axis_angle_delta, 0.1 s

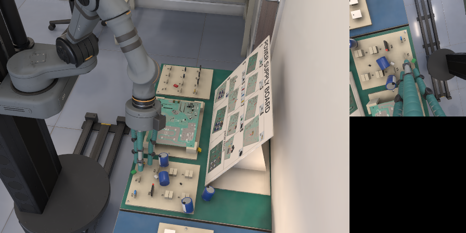R 455 -197 836, -1 -31 -95, -87 -47 16, 32. Base. Camera 655 -861 1775, -10 67 -73, 99 15 0

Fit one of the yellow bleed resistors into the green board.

position: 0.1 0.0 -0.2; rotation: 0.09 -0.73 0.68 0.2
base: 0.0 0.0 0.0
